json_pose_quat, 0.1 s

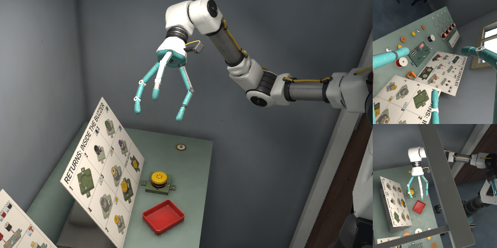R 574 9 1241, -9 85 -52, 82 36 44, 111, tips 0 -61 200, 54 31 200, -54 31 200. Base. Camera 307 753 1749, 20 -80 -57, -95 -30 8
{"arm": {"position": [0.574, 0.009, 1.241], "rotation": [0.266, -0.388, -0.779, -0.414], "gripper": 0.111, "thumb": [0.000, -0.061, 0.200], "index": [0.054, 0.031, 0.200], "middle": [-0.054, 0.031, 0.200]}, "base": [0.000, 0.000, 0.000]}

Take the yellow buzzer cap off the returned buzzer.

{"arm": {"position": [0.580, -0.029, 1.181], "rotation": [0.186, -0.371, -0.837, -0.358], "gripper": 0.091, "thumb": [0.000, -0.050, 0.200], "index": [0.044, 0.025, 0.200], "middle": [-0.044, 0.025, 0.200]}}
